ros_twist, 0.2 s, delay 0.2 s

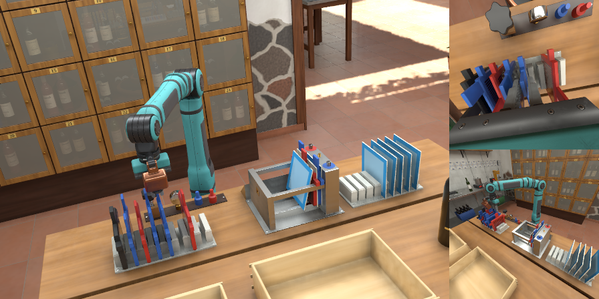R 547 -113 1072, 0 0 -100, -20 98 0, 16. Base. Camera 1771 101 1829, -89 1 -46, 7 99 -12

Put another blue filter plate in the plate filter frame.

twist: {linear: {x: 0.001, y: 0.000, z: 0.075}, angular: {x: 0.00, y: 0.00, z: 0.00}}
gripper: {position: 0.000}
cmd_vel: {linear: {x: 0.000, y: 0.000}, angular: {z: 0.00}}
